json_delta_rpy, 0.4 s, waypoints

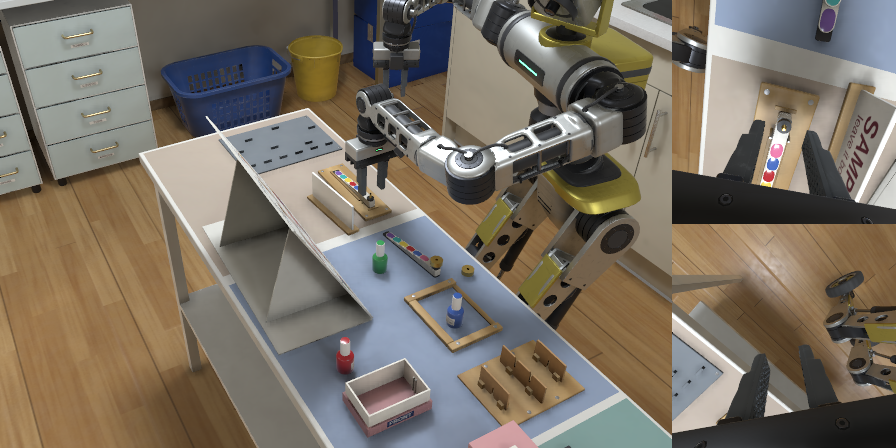R 270 -337 127, 0 0 -100, -95 31 0, 30. L 427 -46 60, 0 -1 -100, 97 23 0, 38. Base. Camera 864 1187 950, -22 -76 -61, -96 28 -1

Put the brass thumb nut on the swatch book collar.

{"right": {"position": {"x": 0.0, "y": 0.2, "z": 0.1}}, "left": {"position": {"x": -30.3, "y": 71.6, "z": 29.9}, "rotation": {"roll": 0.1, "pitch": 0.2, "yaw": 23.9}}}
